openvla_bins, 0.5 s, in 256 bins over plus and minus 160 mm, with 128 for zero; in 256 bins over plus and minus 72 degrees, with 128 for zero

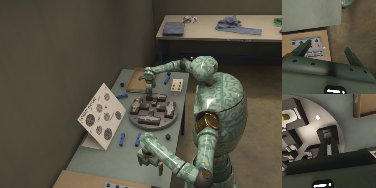R 80 0 1997, 9 79 61, 24 -61 75, 13. L 51 386 1272, 9 79 61, 82 28 -49, 110. Base. Camera 2126, -9 -79 -61

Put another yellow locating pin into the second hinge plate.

127 124 126 128 128 128 64 128 128 128 128 128 128 255 128 128 128
